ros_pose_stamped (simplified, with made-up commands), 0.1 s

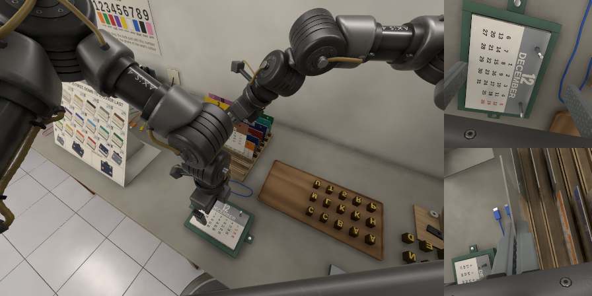R 529 -64 225, 29 50 -82, 77 -63 -11, 1. L 348 -12 91, 5 -4 -100, 81 -59 7, 110. Base. Head -6 50. Camera 126 -9 584, 64 -7 -76, -11 -99 0
right_pose: {position: {x: 0.5293, y: -0.0644, z: 0.2246}, orientation: {x: -0.868, y: -0.394, z: -0.245, w: 0.176}}
right_gripper: {position: 0.0010}
left_pose: {position: {x: 0.3478, y: -0.0118, z: 0.0908}, orientation: {x: 0.891, y: 0.452, z: 0.014, w: 0.031}}
left_gripper: {position: 0.1100}
base: {forward: 0.0000, left: 0.0000, turn_left: 0.000}
head: {pan: -0.110, tilt: 0.866}

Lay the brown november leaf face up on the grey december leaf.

right_pose: {position: {x: 0.5431, y: -0.0620, z: 0.2211}, orientation: {x: -0.871, y: -0.373, z: -0.214, w: 0.239}}
right_gripper: {position: 0.0000}
left_pose: {position: {x: 0.3942, y: -0.0102, z: 0.1246}, orientation: {x: 0.887, y: 0.447, z: 0.050, w: 0.106}}
base: {forward: -0.0001, left: 0.0000, turn_left: 0.000}
head: {pan: -0.111, tilt: 0.866}
